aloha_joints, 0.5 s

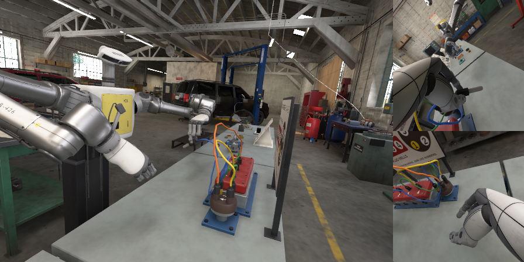R joints 76 100 -97 107 -35 37 -162, 523 -316 224, -24 77 -59, 90 -4 -42, 22, tips 14 24 134, 17 78 135, 7 47 80, -11 43 71. L joints 62 54 -45 123 99 -55 -18, 546 25 243, 7 -28 -96, 4 96 -28, 2, tips 16 -37 133, 19 -62 135, 7 -49 68, -11 -47 60. Torso joints 739. Base. Camera 871 -805 461, -34 92 -18, 93 36 8
[1.078, 0.943, -0.789, 2.138, 1.722, -0.952, -0.320, 0.02, 0.016, -0.037, 0.133, 0.019, -0.062, 0.135, 0.007, -0.049, 0.068, -0.011, -0.047, 0.060, 1.321, 1.738, -1.690, 1.876, -0.613, 0.642, -2.827, 0.21, 0.014, 0.024, 0.134, 0.017, 0.078, 0.135, 0.007, 0.047, 0.080, -0.011, 0.043, 0.071, 0.739, 0.000, 0.000, 0.000]

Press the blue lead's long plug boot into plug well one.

[0.981, 1.025, -0.593, 1.922, 1.978, -1.110, -1.007, 0.00, 0.019, -0.066, 0.120, 0.023, -0.033, 0.120, 0.007, -0.049, 0.068, -0.011, -0.046, 0.060, 1.321, 1.738, -1.690, 1.875, -0.613, 0.643, -2.826, 0.22, 0.015, 0.024, 0.134, 0.017, 0.077, 0.135, 0.006, 0.047, 0.079, -0.011, 0.043, 0.071, 0.739, 0.000, 0.000, 0.000]
